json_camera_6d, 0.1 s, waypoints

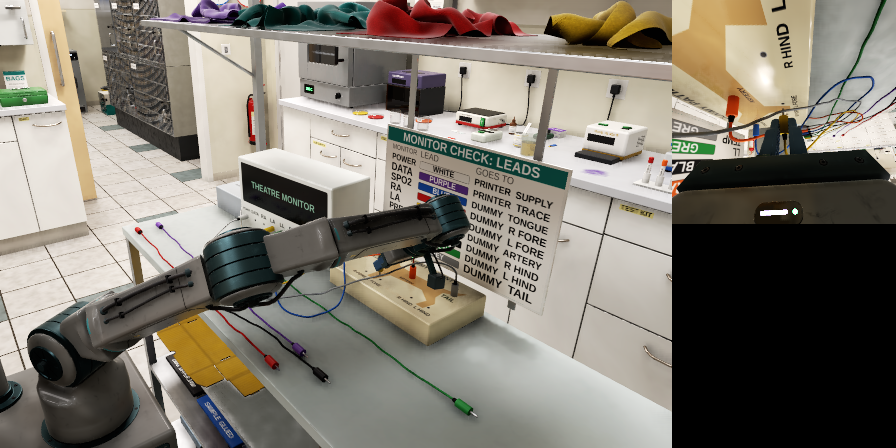R 98 82 1031, -39 40 83, -85 20 -49, 12. Base. Camera 1437, 1 -92 -40
{"arm": {"position": [0.098, 0.082, 1.031], "rotation": [0.364, 0.894, -0.261, -0.846, 0.201, -0.494], "gripper": 0.012}, "base": [0.000, 0.000, 0.000]}

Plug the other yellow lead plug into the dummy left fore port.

{"arm": {"position": [0.099, 0.092, 1.033], "rotation": [0.359, 0.898, -0.256, -0.851, 0.202, -0.485], "gripper": 0.000}, "base": [0.000, 0.000, 0.000]}
